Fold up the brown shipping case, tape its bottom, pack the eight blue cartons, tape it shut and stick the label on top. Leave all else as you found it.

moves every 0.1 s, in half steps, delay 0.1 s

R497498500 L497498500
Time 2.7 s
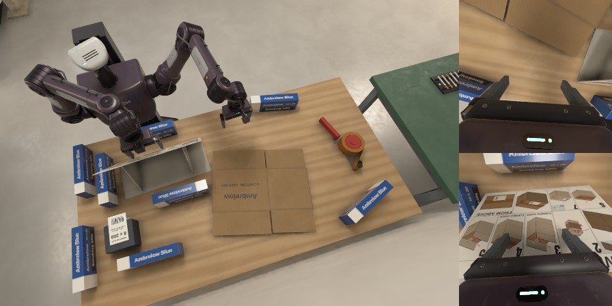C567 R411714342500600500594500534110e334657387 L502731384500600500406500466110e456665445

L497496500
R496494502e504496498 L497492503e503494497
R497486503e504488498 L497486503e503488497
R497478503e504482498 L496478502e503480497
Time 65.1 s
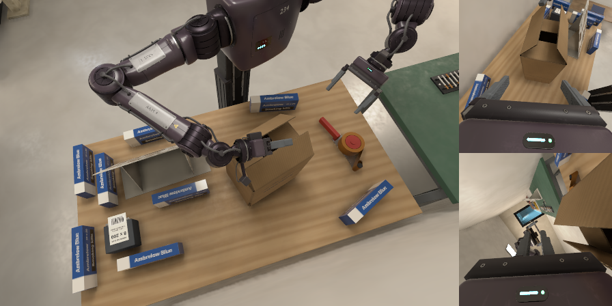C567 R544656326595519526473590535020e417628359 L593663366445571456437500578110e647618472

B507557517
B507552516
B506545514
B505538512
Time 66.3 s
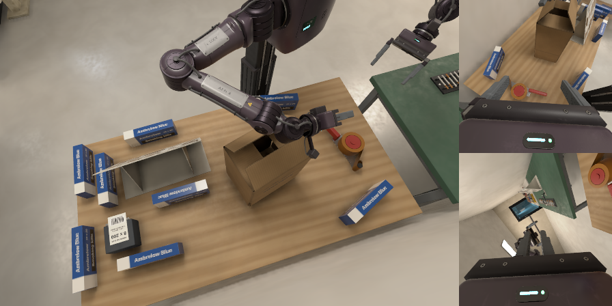C567 R589656347592519534470590532020e460628370 L634663391449571451431500572110e680618501

hold
hold
hold
hold
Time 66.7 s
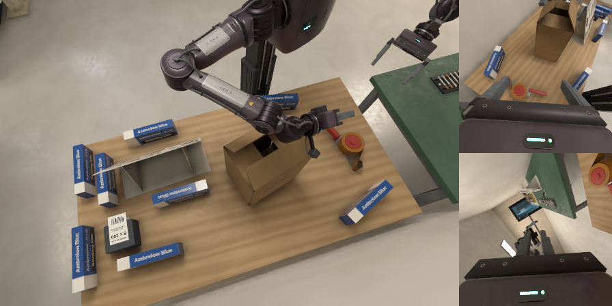C567 R590656347592519534470590532020e460628369 L634663392449571451431500572110e680618502

R521502522491498508540
R547506543482496519500
R569520564475494528500
R582538574468490536500
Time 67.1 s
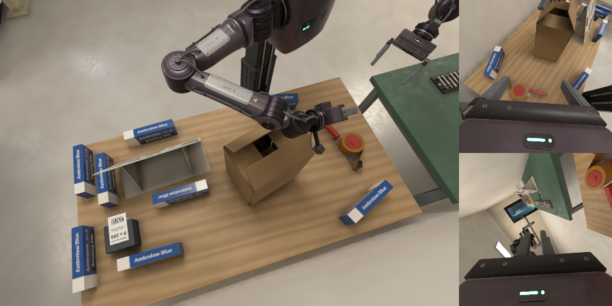C567 R594657351590527534463589526020e463627366 L634663391449571451431500572110e680618502

R578564573465486541500
R565590563463484542500e623458424
R546610548467484541500
R531620535471484539500
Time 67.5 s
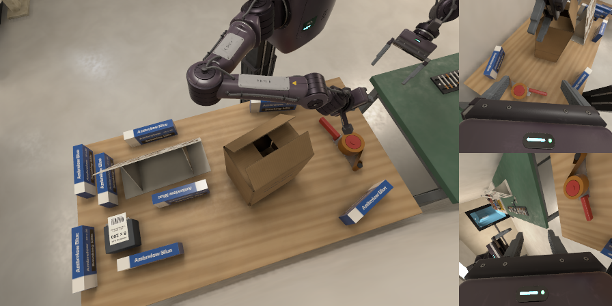C567 R611671366574560532437578499058e484620350 L634663391449571451431500572110e680618501

R522626530476484537500
R518624525476484537500e638496478
R520624523476482537500e644500490
R520626523475482534500e653512508
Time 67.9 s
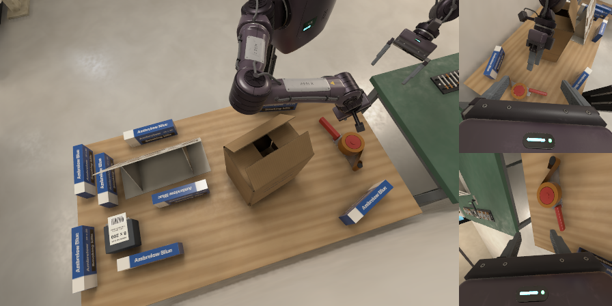C567 R617699373549584525419554476060e512618342 L634663392449571451431500572110e680618502

R520626523474482536500
R520622523474484536500
R517618524475484534500
R514608521478484531500
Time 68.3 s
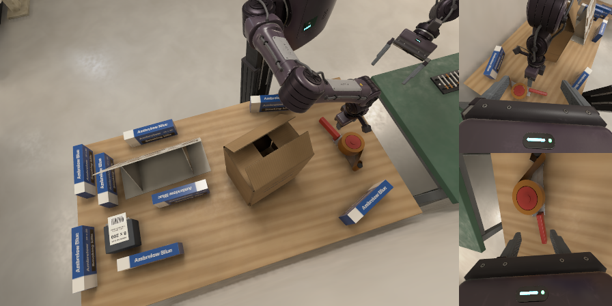C567 R622727377521597513413524457060e546623347 L635663392449571451431500572110e680618502

R512582517483488525500
R507556511489492517500
R502526504494496508500
R497506500
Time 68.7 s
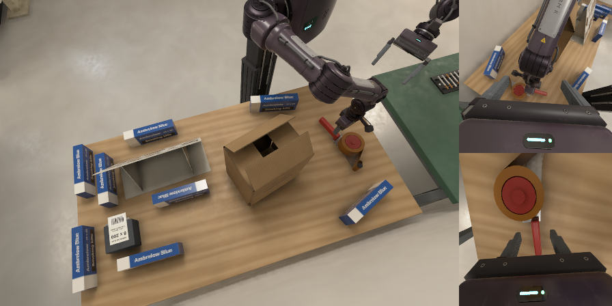C567 R626746381501600501415501447060e567633360 L635663392449570451431500572110e680618502

hold
hold
hold
hold
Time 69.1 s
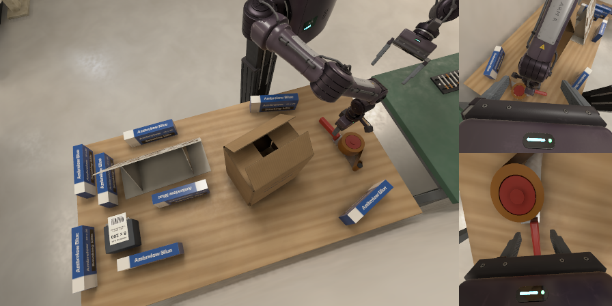C567 R626747381500600500415500447060e568633361 L634663392449571451431500572110e680618502

hold
R496498502
hold
hold
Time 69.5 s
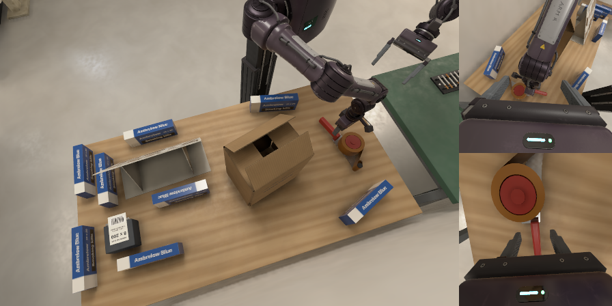C567 R626747381500600500415500447060e568633361 L635663392449570451431500572110e680618502

hold
hold
R497524500
R500550500500498500500e515530520
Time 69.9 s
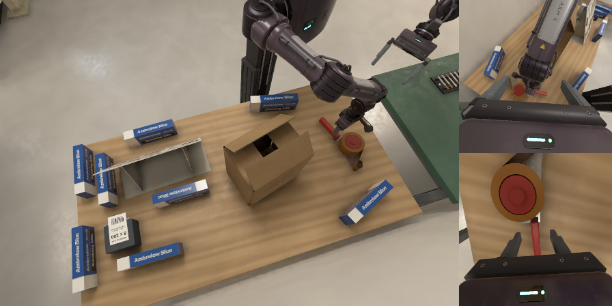C567 R626747381500600500415500447060e568633361 L634663392449570451431500572110e680618502

R498562499
R498560499
R497554500
R497544500e503546518
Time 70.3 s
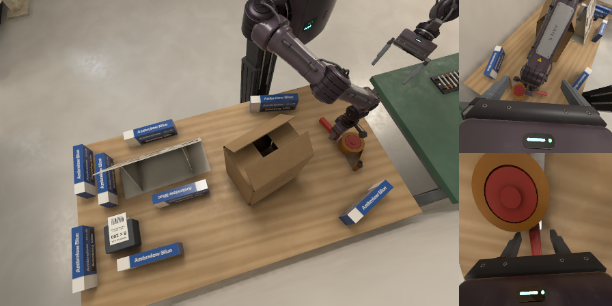C567 R626761381500600500416500446060e571641365 L635663392449570451431500572110e680618502

R497524500e495534509
hold
R496502499
R496502499500500500460
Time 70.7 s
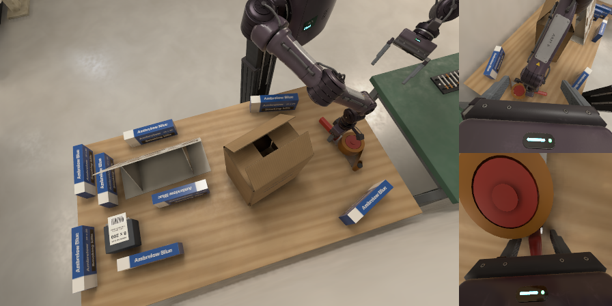C567 R626765381500600500416500446060e570647367 L634663392449571451431500572110e680618502

R496502499499500502460
R496502499499500502460
hold
hold
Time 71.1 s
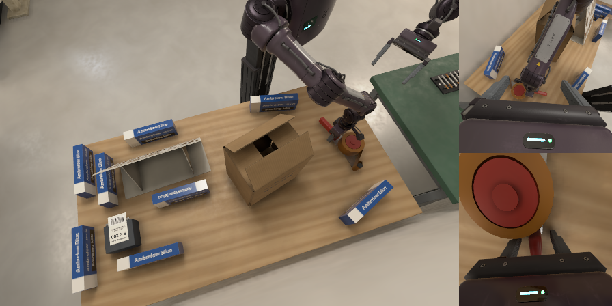C567 R626765381500600500416501446058e570647367 L634663392449570451431500572110e680618502

R494502498499500502460
R496502502500500500463
hold
hold
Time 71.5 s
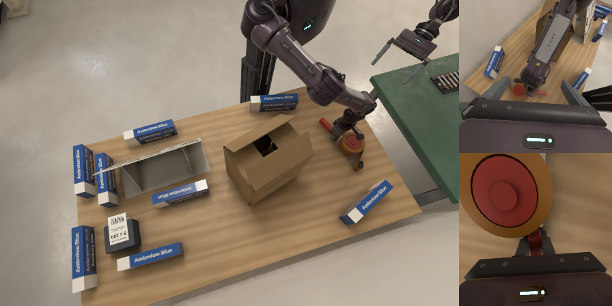C567 R626765380500600500416500446022e570647367 L634663392449571451431500572110e680618501

hold
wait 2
R496474502 L528498510504492485500
R496444502 L564498523508484468500
R501418498 L594494537512476453500
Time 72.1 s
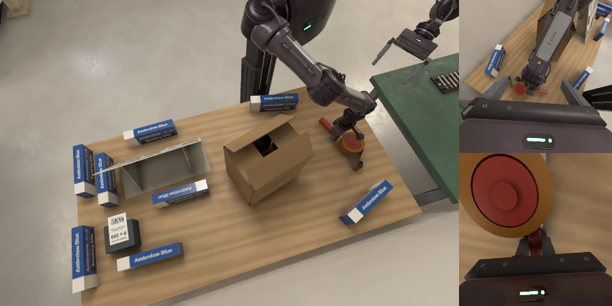C567 R626764381499600500416500446022e570646366 L637663392453573451429502571110e679618502

R499406502 L616492544515472443500
R497398500 L628488549516468436500e494468501
R497392500 L629488550516468436500e491458498
R498382499 L628486549517468437500e489446494
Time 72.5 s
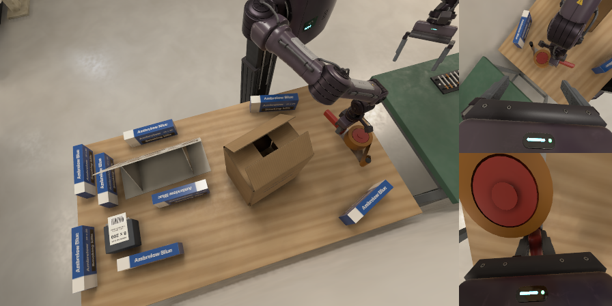C567 R626745381500600500416500446022e567635360 L662662401496588453422526557110e678612505

R498372499 L620484548516470441500e485438490
R498368499 L592484538513476452500e486446489
R497368500 L563488527508484465500e490464487
R499368502e487410510 L530494517505490481500
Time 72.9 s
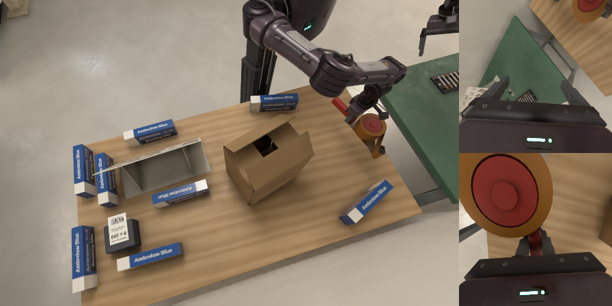C567 R626719381500600500416500446022e562619356 L687659411541585467427552545110e675601505

R499366502e487394523
R499366502e482396529 L497498503
R497368500e478400536
R497372500e478406544
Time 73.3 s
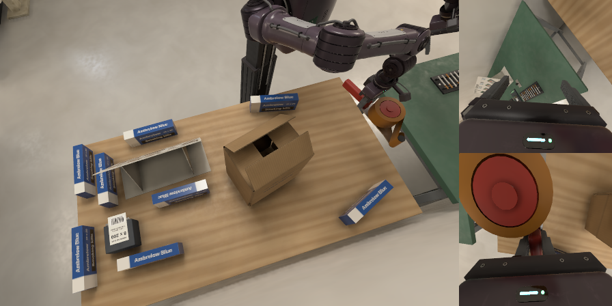C567 R626690381500600500416500446022e558598360 L692658413549582470430557543110e674599504

R497380500e478418546
R498404499e484440539
R498434499e491460531
R498464499e498480519
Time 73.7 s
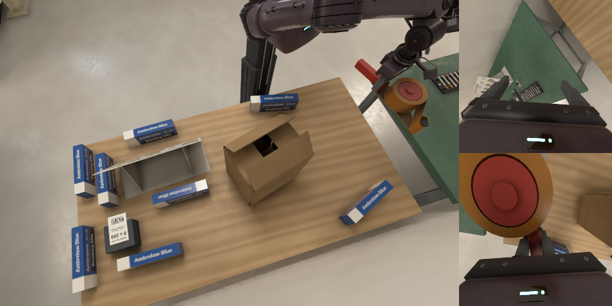C567 R626666381500600500416500446022e552580368 L692658413549582470430557543110e674599504

Re501494508
hold
hold
R496496502
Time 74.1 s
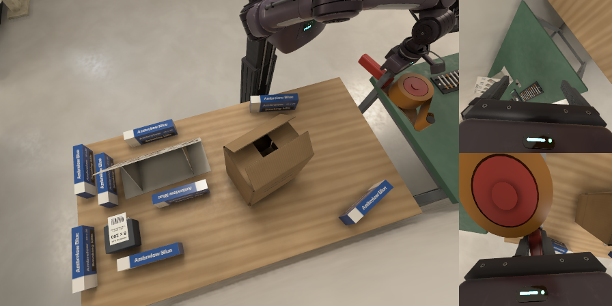C567 R626662381499600501416500446022e552578371 L692658413549582470430557543110e674599504

hold
R494496501
R494496501497500497500 L494498501
hold
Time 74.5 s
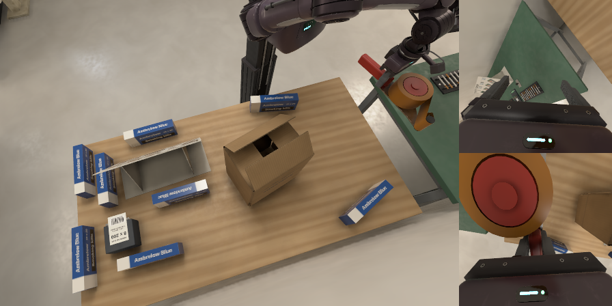C567 R626662381499600500416500446022e551578370 L692658413549582470430557543110e674599504

L494498501
hold
hold
B500500497
B498501489
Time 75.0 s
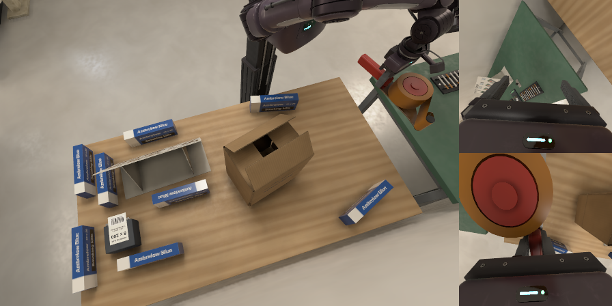C567 R626662381500600500416500446022e551577370 L692658412549582470430557543110e674599504

B496502477
B494504465
B493505455
R494496501 B491506446
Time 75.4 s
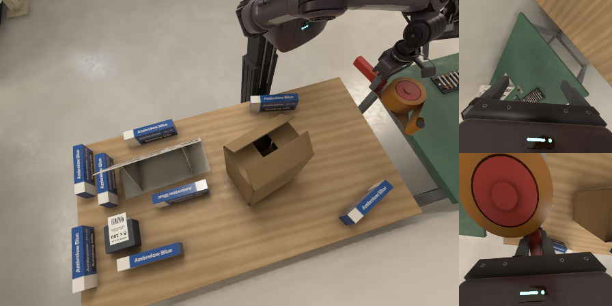C567 R618662377500600500412499453022e545577372 L687658403546582466434557548110e676599497

B490506437
B489507430
B488508427
B488508425
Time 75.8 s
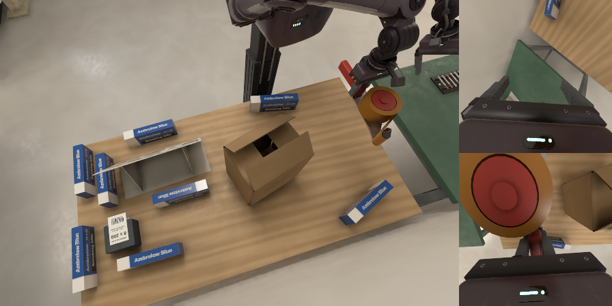C567 R599662371500600500404500471022e527577380 L671658383539582458445557561110e680599479

B488508423
B488508425
B489508429
B490507434
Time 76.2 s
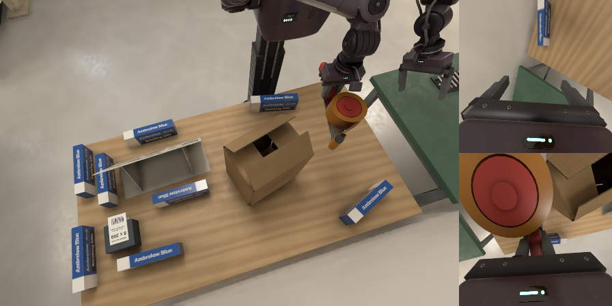C567 R576662369500600500400500494022e508577395 L649658364528582450460557572110e679599455

B491506441
B492505450
B493504460
B495503471
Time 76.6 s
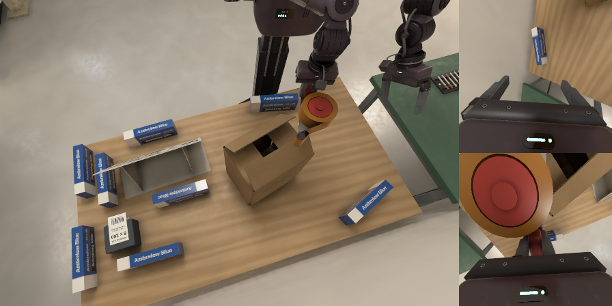C567 R559662371500600500401500511022e496578409 L630658354519582446473557578110e675599437

B497502483
hold
hold
hold
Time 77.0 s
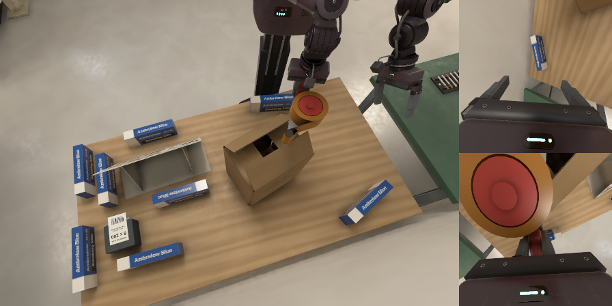C567 R555662372500600500401500516022e492578414 L625658352517582445476557579110e673599431

hold
hold
hold
hold
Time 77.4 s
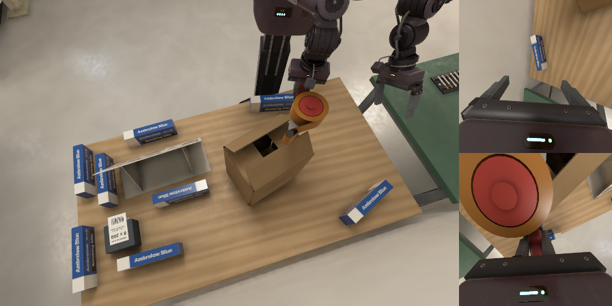C567 R555662372500600500401500515022e492577414 L625658352517582445476557579110e673599431

hold
hold
R483490486493516492500 L466498498501500508500e486482489
R464484468491532482500 L428498494502500520500e475470480
R439476448486550473500 L393498486502500530500e468476466
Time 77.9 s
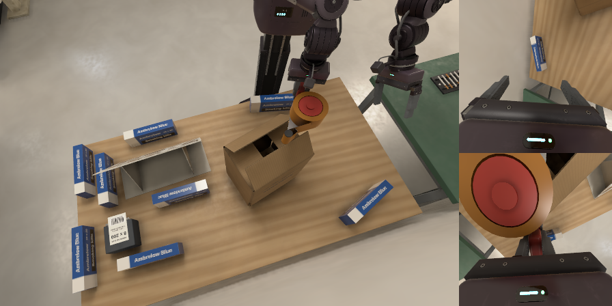C567 R554661371501600498402502520022e490578414 L623658351514583446475556579110e672598431

R423470430482564465500 L370498483504500537500e464486458
R416464419480574461500 L363498482504502539500e462494454
R414462415479578460500 L363498482506502541500
R414460413478580457500 L364498483507500542500
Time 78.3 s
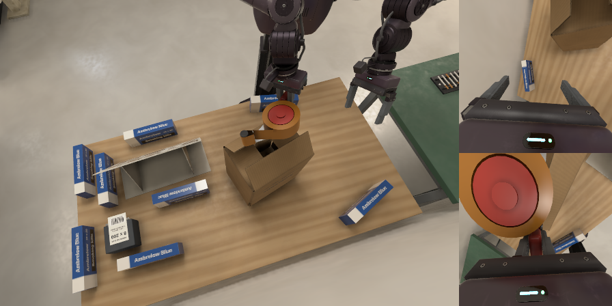C567 R539656356521596482425528560022e466584417 L597658347493585448462546580110e664593423

R414464413481578454500 L366496485507500542500
R411470413485576449500 L364496483509502540500
R409478412490572443500e442556530 L366496482510502542500
R411490413493564435500 L369498481510502542500
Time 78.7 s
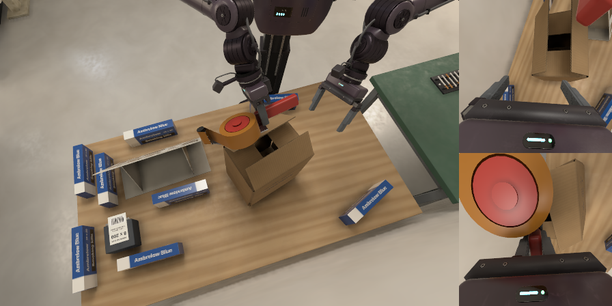C567 R519649336534581453486554583022e446597425 L567658343468582454451527583110e654596411

R413502417495558429500 L382502484510502539500e454532455
R417520421499554425500 L421518493509502533500
R422534424500548420500 L464532500509500528500
R427546428501540419500 L493524502505500517500
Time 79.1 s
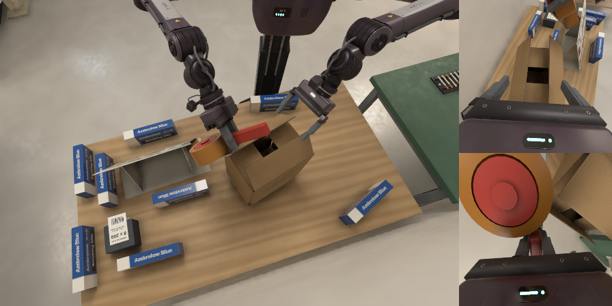C567 R499651316546558433552543573022e435612432 L541660340445574461447506585110e647602402

R428552429504536418500
R428556429507528415500
R429556432506522413500e535582454
R434552439506516420500e550584448
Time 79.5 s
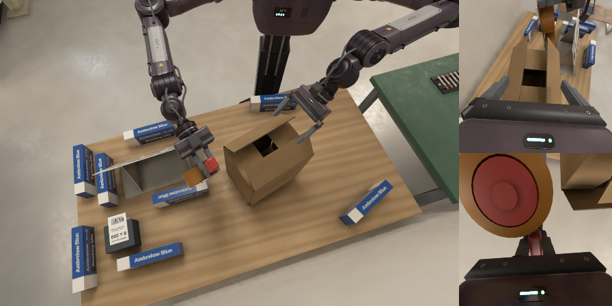C567 R482662299554528421584494555022e434630431 L540663340440571462447500585110e648606402

R446542446505512430500e565588442
R463532463504508447500e566574450
R481520479503504464500e558550460
R496506492501502483500e540526473
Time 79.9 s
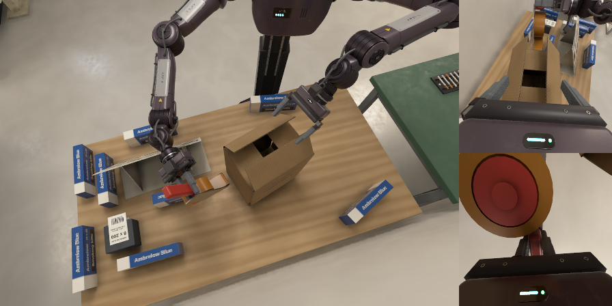C567 R467673287553503416573449545022e445647422 L540664339440571463447500585110e648606402

R504498501499500494500
hold
hold
R505496504500500500500
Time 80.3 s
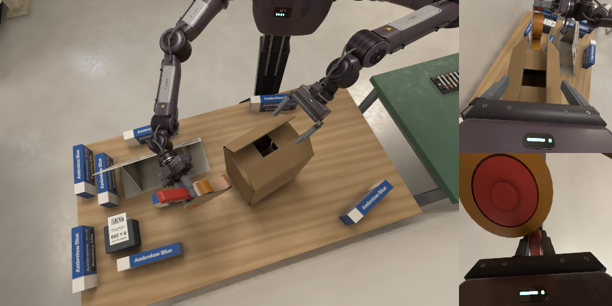C567 R466675285553499415569443544022e449650419 L540663340440571462447500585110e648606402

hold
R506494505 L506498502
L509498502
hold
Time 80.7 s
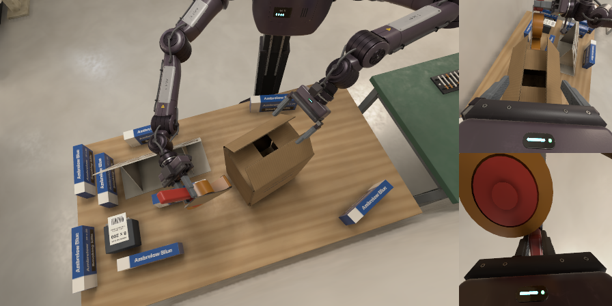C567 R466675285553499415569443544022e449650419 L540663339440571463447500585110e648606402

R503494505501500498500
hold
R502494504500500500500
R503494505 L500504500
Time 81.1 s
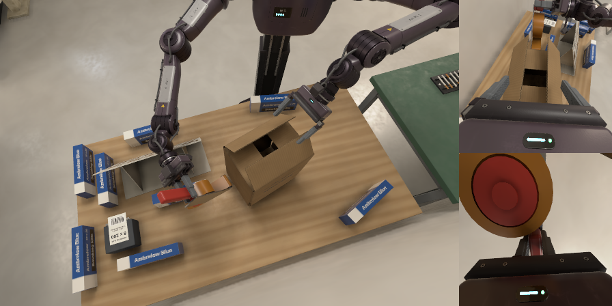C567 R466675285553499415569442543022e449650419 L541663339440571463447500585110e649606402

R505492507 L493522497
R505490507502502501500 L482540493
L479554491
L481558492e471526479
